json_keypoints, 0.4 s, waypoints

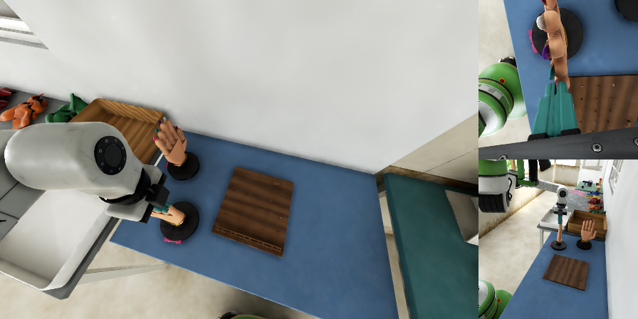R 576 404 1061, 0 0 -100, 100 1 0, 1. Base. Head 10 59. Camera 509 207 1441, 51 9 -86, 17 -99 0
{"arm": {"points": [575.3, 403.7, 1180.9, 565.3, 403.9, 1060.9, 586.0, 404.1, 1060.9]}, "base": [0.0, 0.0, 0.000], "head": [0.173, 1.029]}

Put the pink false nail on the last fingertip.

{"arm": {"points": [575.2, 403.7, 1176.9, 565.7, 403.9, 1056.8, 585.7, 404.2, 1056.9]}, "base": [0.2, 0.1, 0.000], "head": [0.171, 1.028]}
